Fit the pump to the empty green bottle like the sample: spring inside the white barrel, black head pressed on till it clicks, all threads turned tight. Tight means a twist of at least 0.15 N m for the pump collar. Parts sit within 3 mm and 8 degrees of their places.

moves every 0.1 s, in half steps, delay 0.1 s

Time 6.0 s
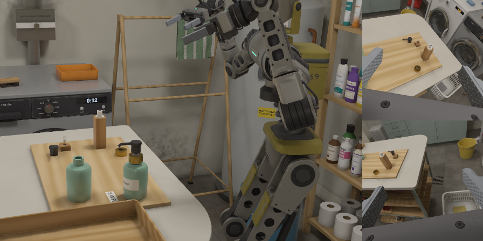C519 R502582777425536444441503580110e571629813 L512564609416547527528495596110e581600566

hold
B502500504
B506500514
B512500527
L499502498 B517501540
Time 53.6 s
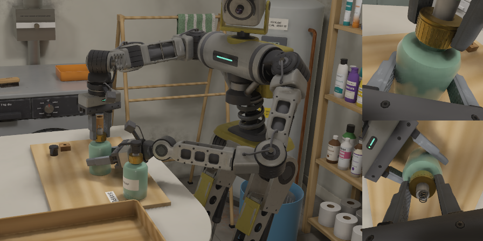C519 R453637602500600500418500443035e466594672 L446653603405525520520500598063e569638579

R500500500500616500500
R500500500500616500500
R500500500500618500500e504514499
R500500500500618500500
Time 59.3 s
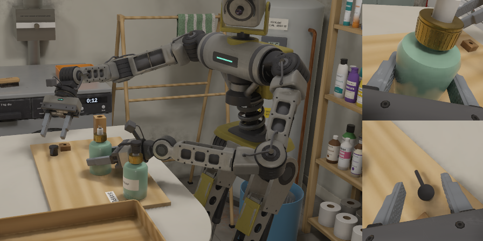C519 R413648629486570430402500518052e454618731 L447653604405526520520500598063e569639579

R500532500
R500534500
R502530499
R502520499
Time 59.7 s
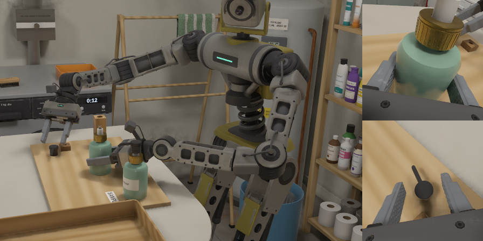C519 R413654629486570430402500519052e455620731 L447653604405526520520500598063e569639579

R500510500
hold
hold
hold
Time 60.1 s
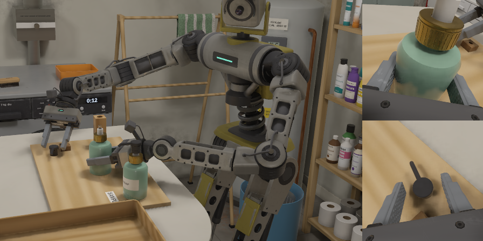C519 R413657629486570430402500519052e455621731 L447653604405526520520500598063e569639579

R500500500500498500460
R500500500500498500460
R500498500500500500463
hold
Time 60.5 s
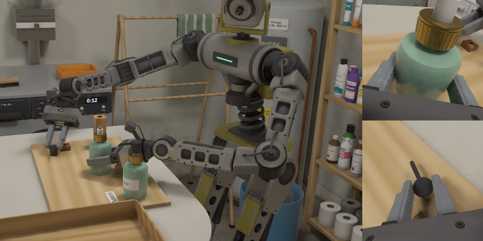C519 R413657629487570430402500518028e455621731 L447653604405526520520500598063e569639579

R500492500
R500478500
R505452496500502500500
R514426491
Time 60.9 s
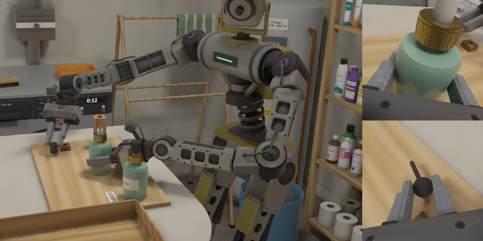C519 R413653629487570430402500518027e455621731 L447653604405526520520500598063e569639579

R528414483500502500500
R544414473
R556420467500502500500
R563428462
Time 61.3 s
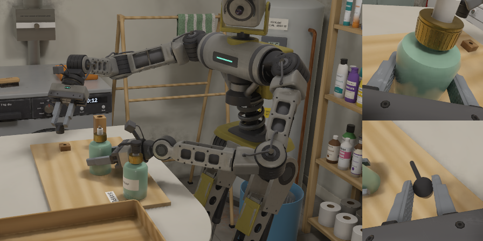C519 R421635624485570430402500520027e452615729 L447653604405526520520500598063e569639579

R563438462499502498500
R556448467
R542460476
R527474486500500500500
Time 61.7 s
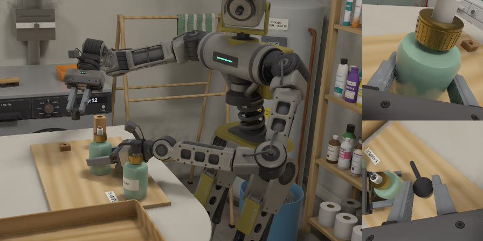C519 R434622617485570430402500521027e450610723 L447653604405525520520500598063e569639579

R514486493
R505494496
hold
hold
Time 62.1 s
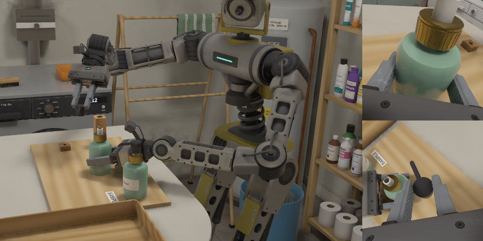C519 R436619615485570430402500521027e450609720 L447653604405525520520500598063e569639579

R511500490
R524502478
R544502463
R557500452
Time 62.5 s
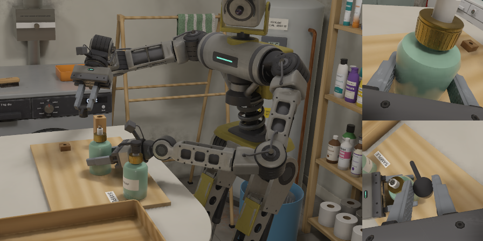C519 R440619612485570430402500521027e450609718 L447653604405525520520500598063e569639579

R557502452
R545502460
R529504475
R515508488
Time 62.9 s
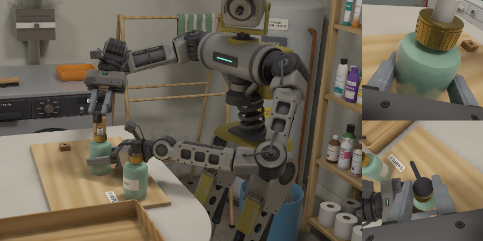C519 R451620602485570430402500521027e451609707 L447653604405525520520500598063e569639579

R505510496
R502512499
R500512500
R498510501
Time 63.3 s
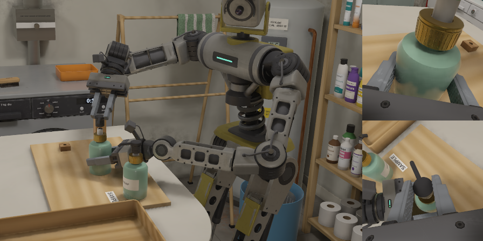C519 R452622601485570430402500521027e452610706 L447653604405525520520500598063e569639579

R498510501
R500508500
R499504498
hold
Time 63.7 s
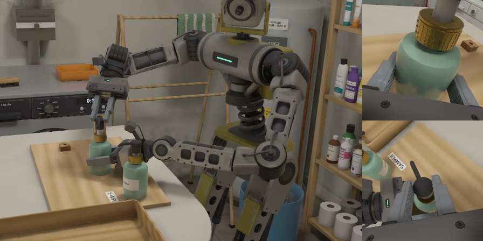C519 R452624601485570430402500521027e452611706 L447653604405525520520500598063e569639579

R502500499
hold
R504500501
R503500503
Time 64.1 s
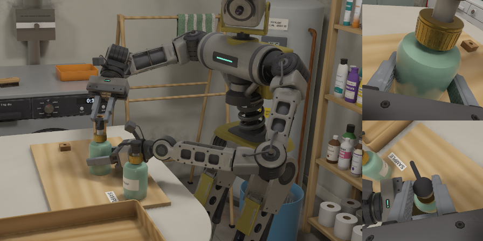C519 R452624601485570430402500521027e452611706 L447653604405525520520500598063e569639579

R499502504
hold
R494502502
hold
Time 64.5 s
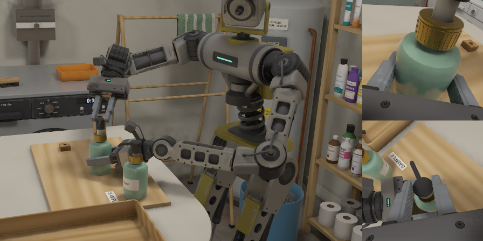C519 R453624601485569430402500521027e452612707 L447653604405526520520500598063e569639579

R496502499
R497502497
R499502496
R501502496
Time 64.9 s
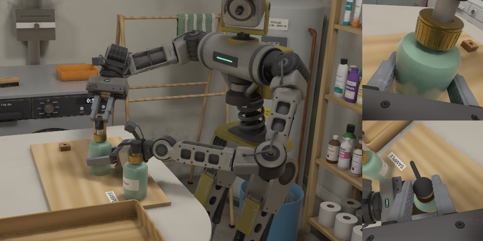C519 R452624601485570430402500521027e452611707 L447653604405526520520500598063e569639579

R503502497
R503504501
R503508501500500500500
R503512501
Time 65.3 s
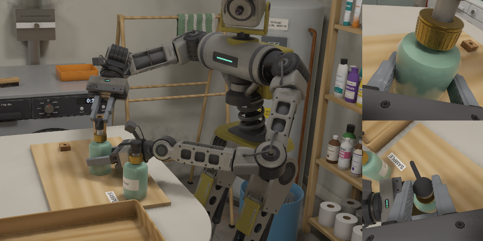C519 R452624601484569430402500521027e452611707 L447653604405525520520500598063e569639579

hold
hold
R501508497
R501502496
R499502498
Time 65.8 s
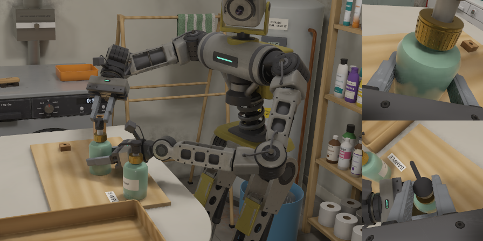C519 R452624601484569429402500522027e452612707 L447653604405525520520500598063e569639579

R498500501
R499502503
R499502504
R501502504
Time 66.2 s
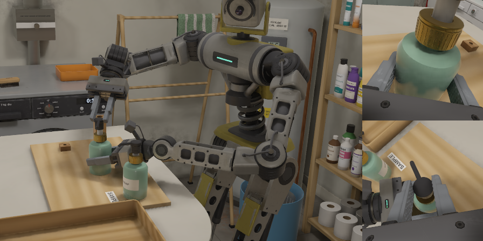C519 R452624601485570430402500521027e452611707 L447653604405526520520500598063e569639579

R503502503
R504502501
R504502499
R503502497
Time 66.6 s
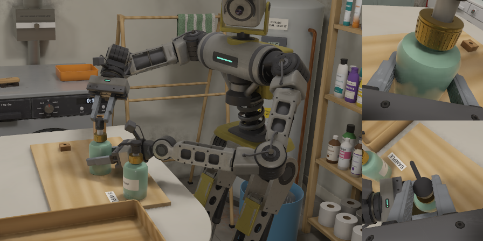C519 R452624601484569430402500522027e452612707 L447653604405525520520501598063e569639579

hold
R499500496
R497500497
R497502499
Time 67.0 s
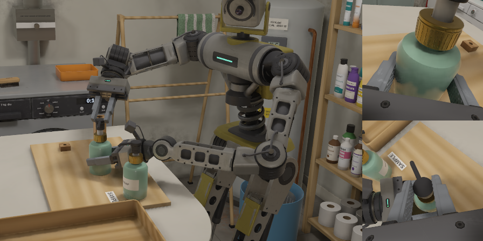C519 R452624601485570430402500521027e452611706 L447653604405525520520500598063e569639579

R499502503
R499506503
R498510501
hold
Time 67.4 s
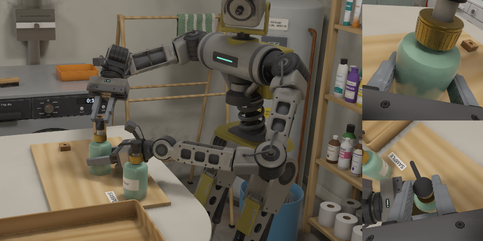C519 R452624601485569430402500521027e452612707 L447653604405526520520500598063e569639579

hold
hold
R498514501
R498520501
R498524501
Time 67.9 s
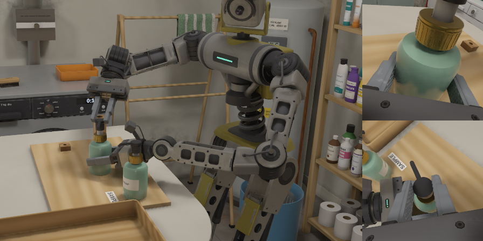C519 R452624601485569429402500521027e452612707 L447653604405525520520500598063e569639579

R498530501
R498534501
R497534499
R498534501
